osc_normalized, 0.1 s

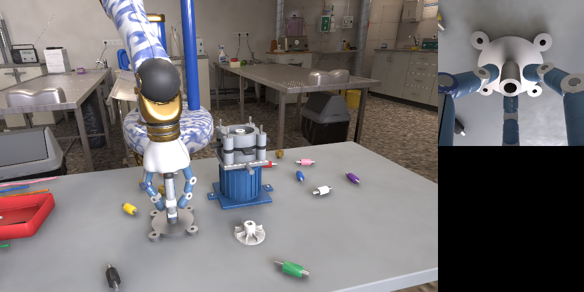R 590 1 845, 0 -1 -100, 52 86 -1, 31, tips 0 -23 147, 20 12 147, -21 12 146. Base. Camera 1085 -8 1160, -91 21 -36, 23 97 -3

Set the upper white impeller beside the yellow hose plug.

[-0.002, 0.003, 0.091, 0.000, 0.000, 0.000, 0.56, 0.000, 0.000, 0.000, 0.000, 0.000, 0.000, 0.000, 0.000, 0.000, 0.000, 0.000, 0.000]
